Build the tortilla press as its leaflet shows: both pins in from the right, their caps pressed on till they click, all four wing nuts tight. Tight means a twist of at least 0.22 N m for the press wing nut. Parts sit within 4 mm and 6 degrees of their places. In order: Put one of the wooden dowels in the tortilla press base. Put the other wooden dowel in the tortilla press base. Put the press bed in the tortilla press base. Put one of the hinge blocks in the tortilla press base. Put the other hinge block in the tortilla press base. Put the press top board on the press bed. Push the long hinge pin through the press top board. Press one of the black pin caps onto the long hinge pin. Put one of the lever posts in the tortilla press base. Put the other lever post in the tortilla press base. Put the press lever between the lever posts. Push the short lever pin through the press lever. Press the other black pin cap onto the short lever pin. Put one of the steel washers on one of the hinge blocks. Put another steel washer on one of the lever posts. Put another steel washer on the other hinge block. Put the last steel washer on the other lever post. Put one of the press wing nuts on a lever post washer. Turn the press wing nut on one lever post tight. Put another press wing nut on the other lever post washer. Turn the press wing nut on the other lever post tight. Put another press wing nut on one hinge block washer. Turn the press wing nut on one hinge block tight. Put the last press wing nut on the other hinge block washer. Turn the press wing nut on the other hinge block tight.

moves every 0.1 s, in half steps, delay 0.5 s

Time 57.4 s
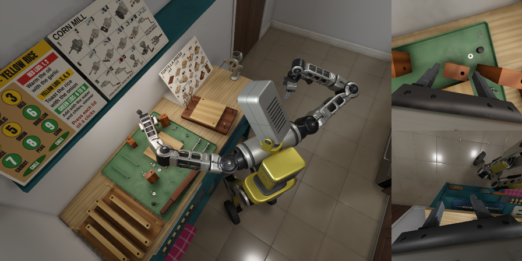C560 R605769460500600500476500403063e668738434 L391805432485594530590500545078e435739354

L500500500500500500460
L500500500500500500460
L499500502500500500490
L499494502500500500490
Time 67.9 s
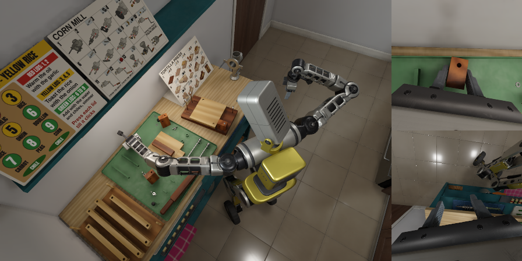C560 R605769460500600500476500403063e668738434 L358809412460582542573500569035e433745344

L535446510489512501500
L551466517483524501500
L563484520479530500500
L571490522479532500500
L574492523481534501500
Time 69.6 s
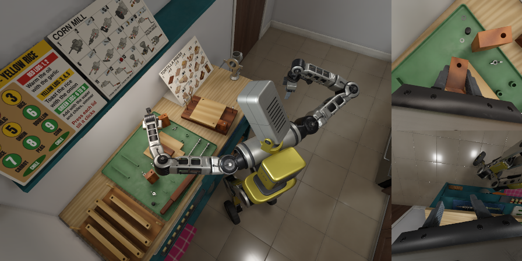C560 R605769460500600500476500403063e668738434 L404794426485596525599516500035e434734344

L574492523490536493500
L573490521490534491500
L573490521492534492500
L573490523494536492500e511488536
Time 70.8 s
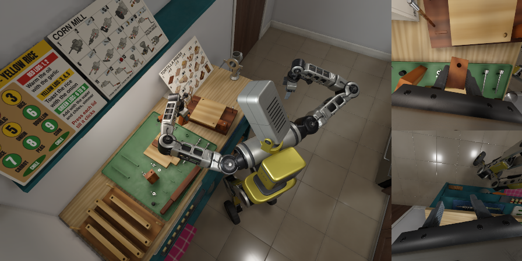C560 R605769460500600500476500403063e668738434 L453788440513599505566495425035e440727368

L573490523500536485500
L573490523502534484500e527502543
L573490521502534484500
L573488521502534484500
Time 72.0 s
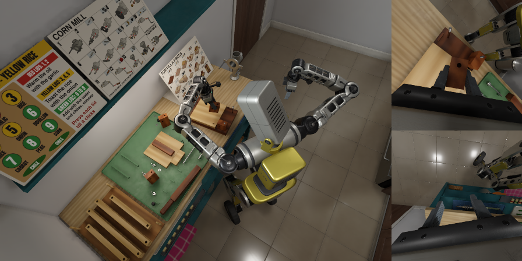C560 R605769460500600500476500403063e668738434 L503782455541590483487487402035e459732397

L535516510505512491500
L515512504502506494500
L504504501501502498500
hold
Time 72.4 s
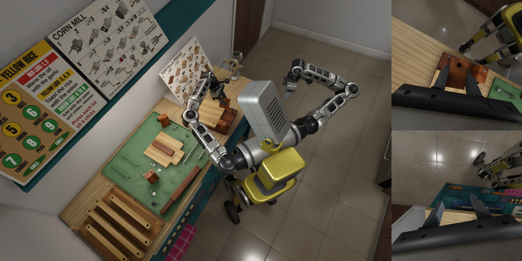C560 R605769460500600500476500403063e668738434 L519779460548584476462496408035e469736406

hold
hold
hold
L498508499e500494500
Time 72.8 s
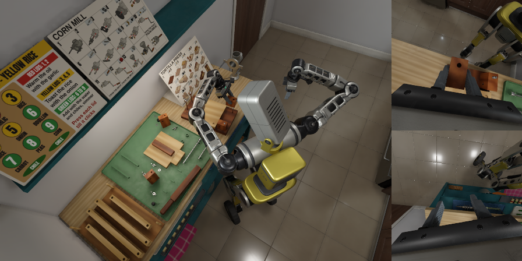C560 R605769460500600500476500403063e668738434 L525781462551581473453501412035e473739408

L499518498e496502499
L499522498e498508501
L501528498498500501500e503512503
L500544500
L500558500
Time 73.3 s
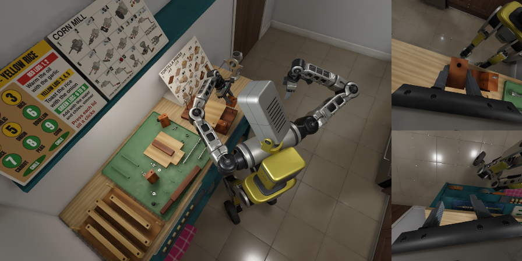C560 R605769460500600500476500403063e668738434 L525782462551582474454501411035e473738408

L498560499498500501500
L500552500
L500540500
L498528499
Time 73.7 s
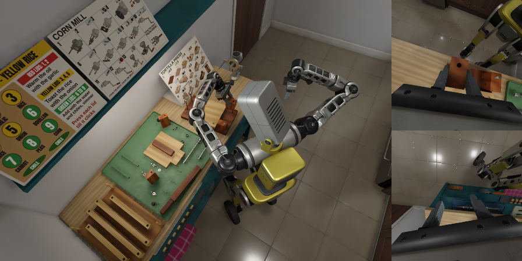C560 R605769460500600500476500403063e668738434 L525787461551582473454499411035e473741408

L500514500502500499500
L499504502505500497500
hold
L499502502
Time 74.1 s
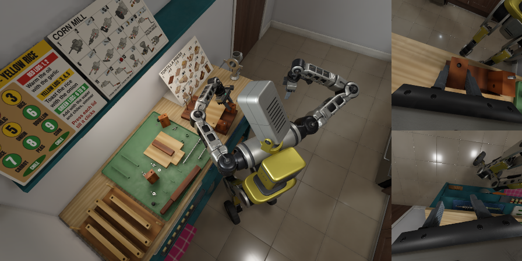C560 R605769460500600500476500403063e668738434 L525800461550582472454498411035e474747409

L500502500499498502500
hold
hold
L500504500500500500518
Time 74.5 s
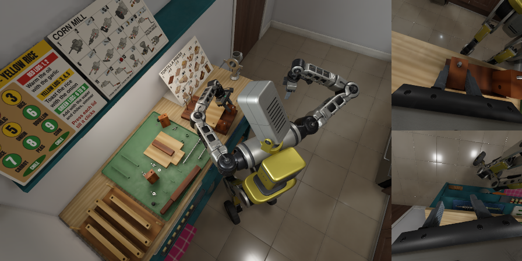C560 R605769460500600500476500403063e668738434 L525802461551582473453501412035e473748409

hold
hold
hold
L499492502
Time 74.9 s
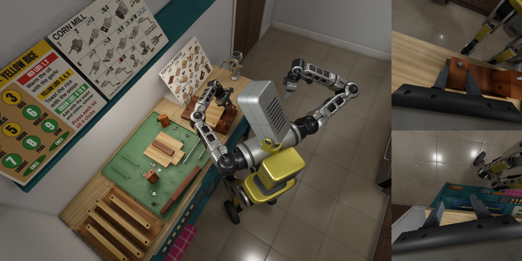C560 R605769460500600500476500403063e668738434 L525802461551582473454500411035e473748409

L499468502
L495444496502500501500
L472442482503502505500
L447454468504502507500
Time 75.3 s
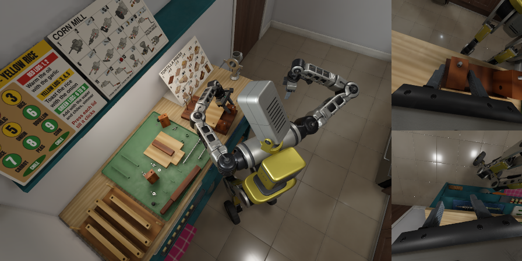C560 R605769460500600500476500403063e668738434 L525803461551582473454500411053e473749409

L425478458506502510500
L414500451507502510500e431476443
L409510447507502512500e433480435
L409510447507502512500
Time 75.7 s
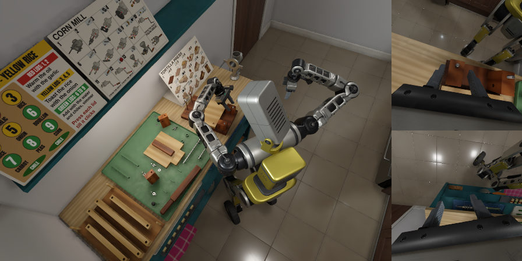C560 R605769460500600500476500403063e668738434 L522793460550583474454500411053e469743407

L411510448507504512500
L411510448507504512500
L409510447505502512500
L409508447505502512506
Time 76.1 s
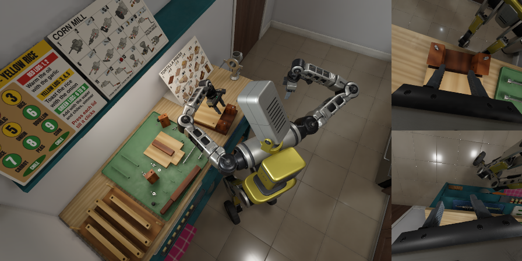C560 R605769460500600500476500403063e668738434 L504791449542588479453501412053e454738394

L411508448507502512500e468492431
L411510448507502512500
L409510447506504514500
L409510447506504514500
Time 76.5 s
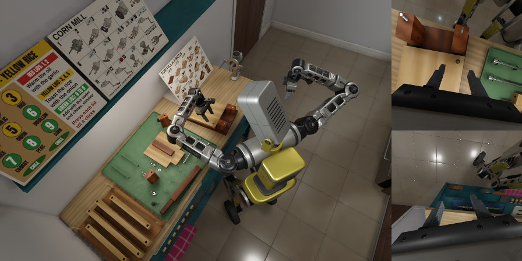C560 R605769460500600500476500403063e668738434 L484794438534593483451502413053e443737379

L411508448507502512500
L409508447507502512500
L408508449506502514500
L410508450506502514500
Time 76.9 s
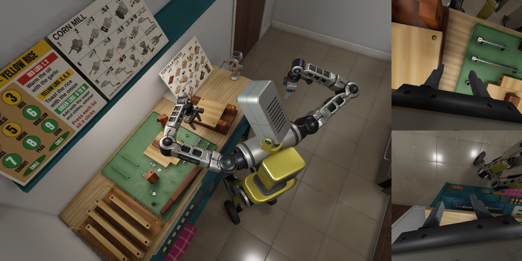C560 R605769460500600500476500403063e668738434 L464796426524596488449502414059e436737362

L411508448505502512500e500504440
L409508447505502512500e503500445
L408508449506502514500
L416510451506502514500
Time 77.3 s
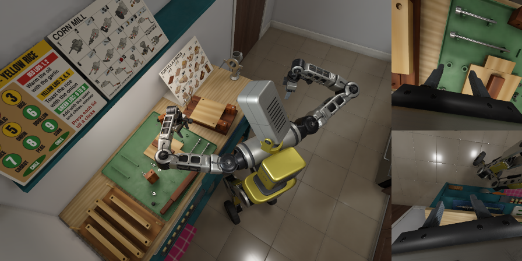C560 R605769460500600500476500403063e668738434 L446797416516598492447502415059e434739350

L439520464504502509500
L464528479503502505500
L484520491
L496508499499500502500
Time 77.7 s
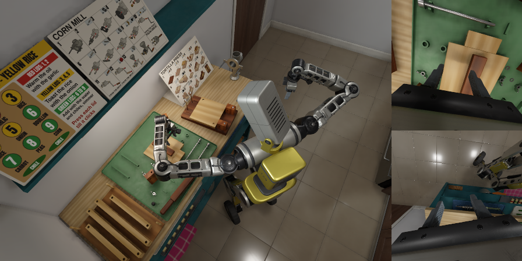C560 R605769460500600500476500403063e668738434 L423799403505600498446501416059e434740333

hold
L502500501
L502502501
L502520501
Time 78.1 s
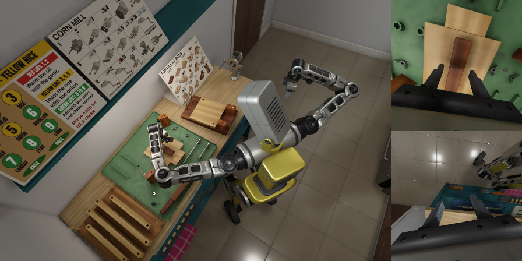C560 R605769460500600500476500403063e668738434 L414804397500600500444500417059e435742328

L504538501
L504538501
L502528501
L500514500
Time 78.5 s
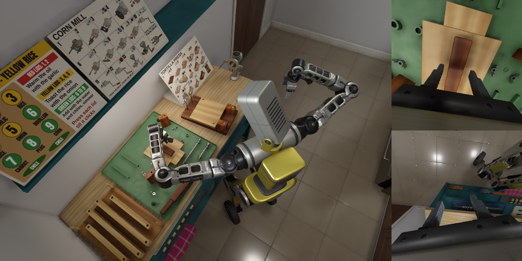C560 R605769460500600500476500403063e668738434 L414804397500600500445500417059e435742329

hold
hold
L500500500500500500460
L500500500500500500460
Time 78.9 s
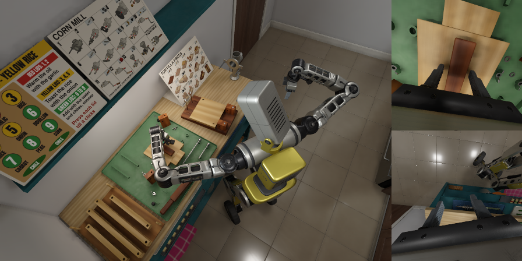C560 R605769460500600500476500403063e668738434 L415812398500600500445500417059e435744330

L500500500500500500460
L500500500500500500490
L500494500500500500490
L500466500500500500490
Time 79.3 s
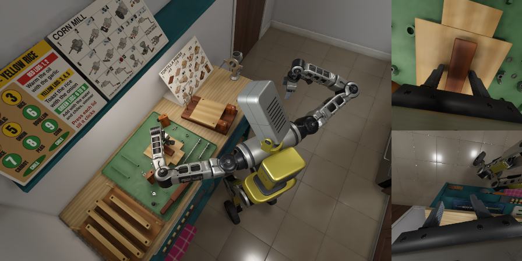C560 R605769460500600500476500403063e668738434 L414812398500600500445500417045e435744330

L499430502
L501400504502500501500
L501384502
L503382503
L510386509
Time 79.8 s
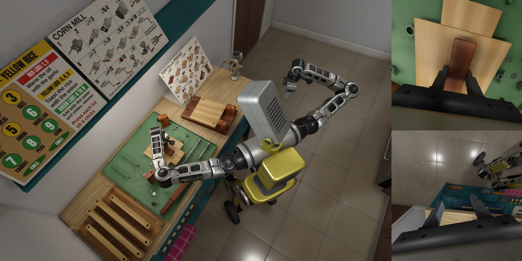C560 R605769460500600500476500403063e668738434 L414810397500600499445499417040e435743329

L526396524e499468527
L545410540500498500500e498466535
L563436555500496500500e499468548
L577464565e501472554
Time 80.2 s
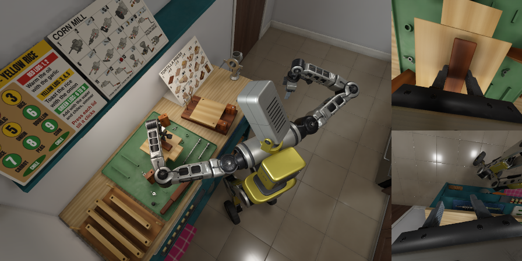C560 R605769460500600500476500403063e668738434 L414787398500600500445500417040e435740329

L582482571502498501500e503474561
L583490573502496501500e505478562
L584496572e509478569
L584496572500498500500e515478573
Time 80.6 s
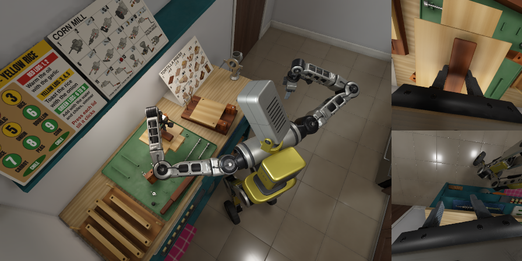C560 R605768460500600500476500403063e668737434 L422770404500600500446500416040e434735334

L584496572500498500500e520478576
L583494573502496501500
L584496572
L584496572501498498500
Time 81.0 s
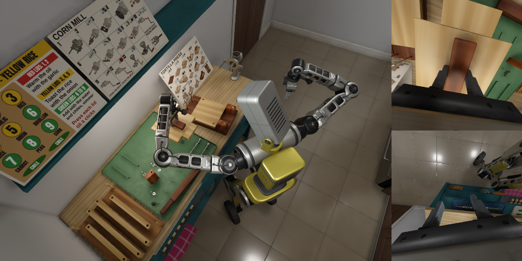C560 R605769460500600500476500403063e668738434 L442767422500600500448500414040e436728352

L582496571501498498500
L582498571502496501500
L580512569502496501500e553494575
L574530562500496500500e552504567
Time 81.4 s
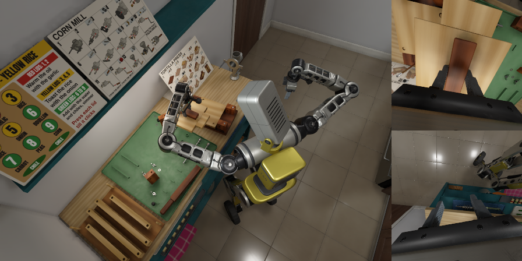C560 R605769460500600500476500403063e668738434 L461767438499600500451500413040e441724369

L557554549e539520553
L536572533e523530536
L517574515e507532519
L505560504e500526508
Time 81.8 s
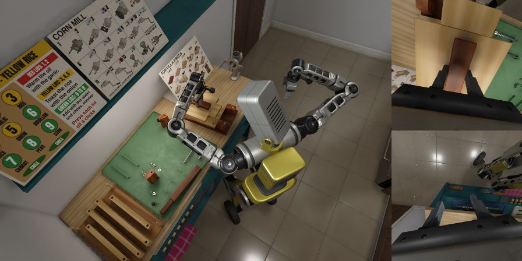C560 R605769460500600500476500403063e668738434 L479769454500600500453500412040e452723387

L500532500
hold
hold
L499494498
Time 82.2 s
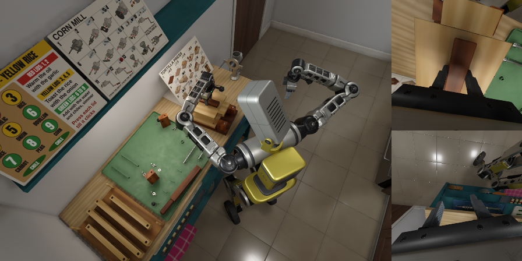C560 R605769460500600500476500403063e668738434 L489784462500600500454500411040e458729396

L499498498
L499504498501500502500
L499512498501502502500
L499518498
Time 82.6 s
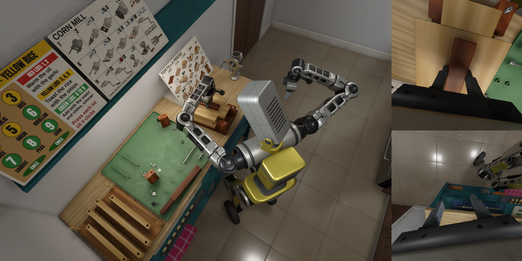C560 R605769460500600500476500403063e668738434 L489789462500600500454500411040e458731396

L501524498
L502530499
L501532498
L500528500
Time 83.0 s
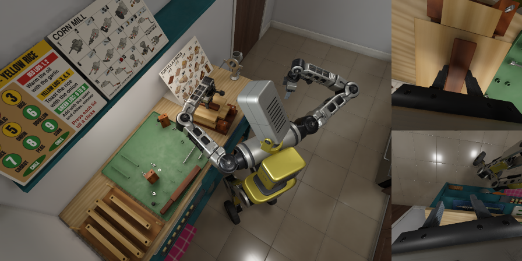C560 R605769460500600500476500403063e668738434 L488791461499600501454500411040e458731396

L500520500
L500508500
hold
hold
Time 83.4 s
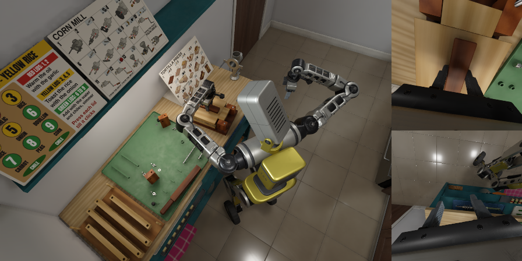C560 R605769460500600500476500403063e668738434 L488798461499600501453500412040e457735397

L501502498502500501520
hold
hold
hold
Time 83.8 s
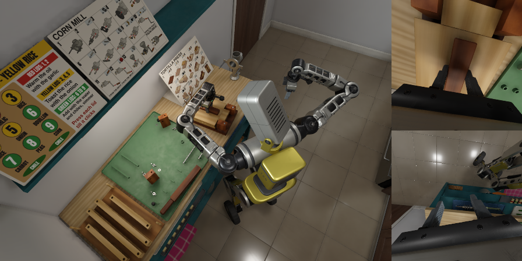C560 R605769460500600500476500403063e668738434 L488801461499600500453500412040e457737397

R494500498500498500500 L500496500
R468506489499492502500 L497470495500498500500
R438512478498484506500 L492444483500496500500
R413516469496476507500 L477448450500488500500
R400518463496472507500 L465464417500480500500
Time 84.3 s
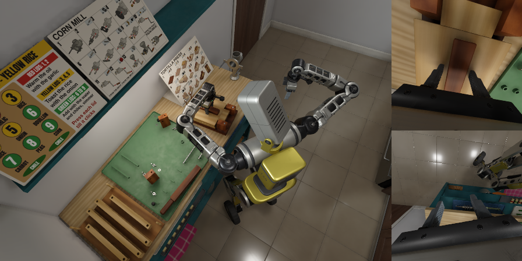C560 R605769460500600500476500403063e668738434 L488801461499600501453500412060e457737397

R394520462497472510500e435472552 L458474405498478499500
R394520462499472512500 L457474403498478499500
R396520464499472510500 L457474401498478499500
R394520464499472510500 L457476401498478499500e461490402
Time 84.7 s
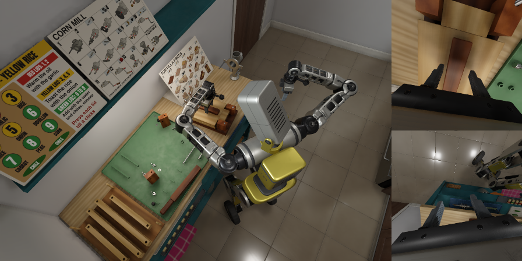C560 R596771457498600499484499401063e662735441 L487793458499600501456501410060e453732392

R392518463499472512500 L457476403498478499500
R394518464499472512500 L459474401498478499500
R396520464501472513500 L459474401498478499500
R394520464501472513471e401498520 L457476403498476499500
